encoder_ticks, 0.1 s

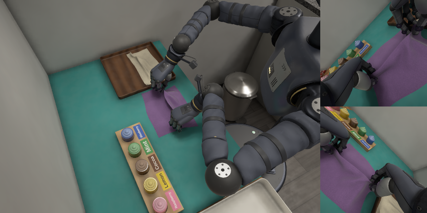R joints 76 33 -81 104 61 -61 31, 546 -25 50, 1 1 -100, 74 67 1, 0, tips 16 41 123, 22 55 126, 4 57 125, -13 51 122, -28 53 109. L joints 80 39 -96 129 41 -98 109, 456 127 18, 1 0 -100, -95 -32 -1, 0, tips 15 -41 123, 20 -56 124, 4 -56 124, -12 -52 122, -28 -54 110. Torso joints 591. Base. Camera 482 622 837, 6 -57 -82, -99 -12 0
2918,2427,1125,3228,2743,1356,2401,0,16,41,123,22,55,126,4,57,125,-13,51,122,-28,53,109,2958,2489,955,3511,2513,935,3284,0,15,-41,123,20,-56,124,4,-56,124,-12,-52,122,-28,-54,110,591,0,0,2048

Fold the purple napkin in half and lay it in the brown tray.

2918,2428,1125,3229,2743,1356,2401,0,16,51,120,20,47,122,4,55,124,-13,51,122,-28,53,109,2967,2490,966,3515,2528,926,3280,0,16,-50,119,20,-51,122,4,-54,123,-12,-53,122,-28,-54,110,591,0,0,2048
